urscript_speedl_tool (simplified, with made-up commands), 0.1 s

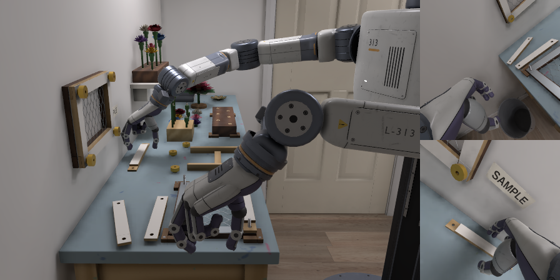R -213 358 1020, 1 100 0, -100 1 -1, 62, tips 15 8 124, 24 85 126, 6 86 126, -10 40 66, -21 39 59. L 0 307 442, 0 100 0, 100 0 0, 44, tips 15 -17 125, 24 -76 125, 7 -76 125, -10 -40 66, -22 -39 59. Base. Camera 399, 0 32 95, 100 0 0

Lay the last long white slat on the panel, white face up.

right: speedl(in_tool([-0.002, 0.001, 0.017, 0.00, 0.00, 0.00]), a=5)
right: rq_move(91)
right: set_thumb([0.000, 0.000, 0.000])
right: set_index([0.000, 0.000, 0.000])
right: set_middle([0.000, 0.000, 0.000])
right: set_ring([0.000, 0.000, 0.000])
right: set_little([0.000, 0.000, 0.000])
left: speedl(in_tool([0.000, 0.000, 0.000, 0.00, 0.00, 0.00]), a=5)
left: rq_move(139)
left: set_thumb([0.000, 0.000, 0.000])
left: set_index([0.000, 0.000, 0.000])
left: set_middle([0.000, 0.000, 0.000])
left: set_ring([0.000, 0.000, 0.000])
left: set_little([0.000, 0.000, 0.000])
set_base([0.000, 0.000, 0.00])
